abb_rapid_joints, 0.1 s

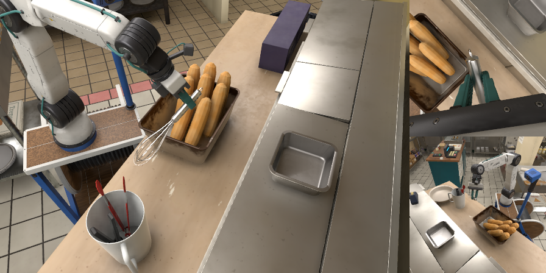R joints -38 3 89 18 66 -70, 674 378 360, 11 46 -88, 96 19 21, 19. Camera 1248 208 912, -61 23 -76, 36 93 -1
MoveAbsJ [-38.4,2.9,89.1,17.9,65.8,-69.8], vmax, fine, tool0;
g_MoveTo 19.5;

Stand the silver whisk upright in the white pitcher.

MoveAbsJ [-38.7,2.4,87.7,14.3,61.1,-55.7], vmax, fine, tool0;
g_MoveTo 0.0;
